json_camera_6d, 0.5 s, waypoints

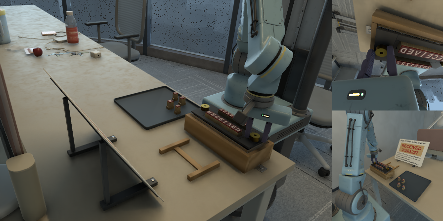R 214 57 688, -4 87 49, -90 -25 36, 30. Camera 1211, 5 -87 -49
{"arm": {"position": [0.214, 0.057, 0.688], "rotation": [-0.440, 0.426, -0.790, -0.897, -0.253, 0.363], "gripper": 0.030}}

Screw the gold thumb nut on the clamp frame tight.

{"arm": {"position": [0.214, 0.057, 0.687], "rotation": [-0.441, 0.426, -0.790, -0.897, -0.253, 0.364], "gripper": 0.021}}
